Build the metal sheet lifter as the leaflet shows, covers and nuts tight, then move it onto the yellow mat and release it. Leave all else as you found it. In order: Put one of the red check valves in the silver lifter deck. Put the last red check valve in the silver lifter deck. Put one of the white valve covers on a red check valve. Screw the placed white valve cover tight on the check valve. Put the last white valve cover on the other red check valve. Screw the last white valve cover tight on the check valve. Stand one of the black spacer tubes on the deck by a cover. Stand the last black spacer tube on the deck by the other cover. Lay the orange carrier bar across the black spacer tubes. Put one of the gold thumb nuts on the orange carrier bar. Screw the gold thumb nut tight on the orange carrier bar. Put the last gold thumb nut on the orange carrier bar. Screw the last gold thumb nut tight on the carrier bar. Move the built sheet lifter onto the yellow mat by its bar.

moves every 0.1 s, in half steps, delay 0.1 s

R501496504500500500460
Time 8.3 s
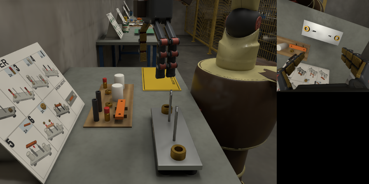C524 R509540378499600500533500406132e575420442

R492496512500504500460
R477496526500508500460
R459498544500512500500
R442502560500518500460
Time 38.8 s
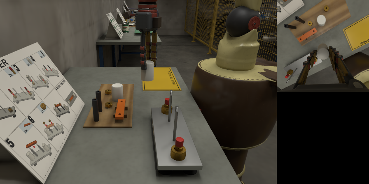C524 R509553436501600501539499592047e584417464

R562506410495410497500e507500474
R558518418497416497500e496506474
R542526440498438498500e486510472
R525530464498462498500e481510478
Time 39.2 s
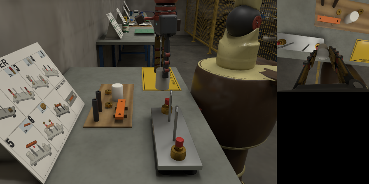C524 R522555417500600502476498597047e587416459

R512520487496482499500e485508487
R506506499e490504494
hold
R502496502500500500500
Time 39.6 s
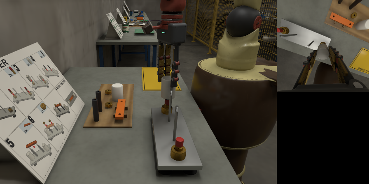C524 R525559412501600500459500591047e585417456

R500500500
R500514500
R501530504
R501536504
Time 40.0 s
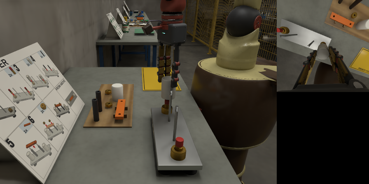C524 R525560412501600501459500591047e584418455

R501532504
R501522504
R501516504
R502512502
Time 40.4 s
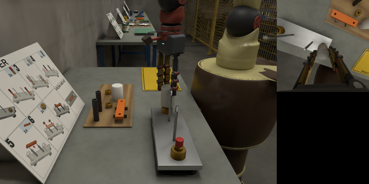C524 R525568412501600501459500591047e580420453

R502510502
hold
R500506502
hold
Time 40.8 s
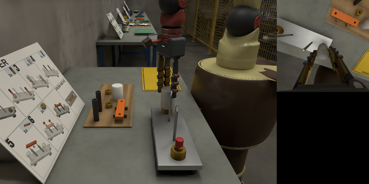C524 R525569412501600501459500591047e579421452

hold
R498496502
R498490502
R499490504
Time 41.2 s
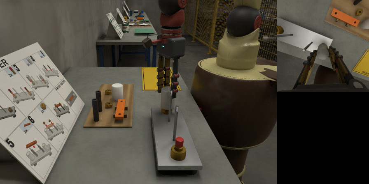C524 R525569412501600501459500591047e578421452

hold
R503500503
R502504502
R500508502
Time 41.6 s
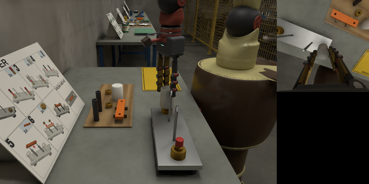C524 R524569412501600500459500591047e579420452

R500506502
hold
hold
hold
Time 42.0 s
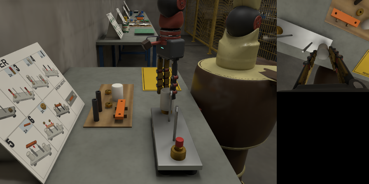C524 R524571412501600501459500591047e578421451

hold
hold
R499498504
R499498506
hold
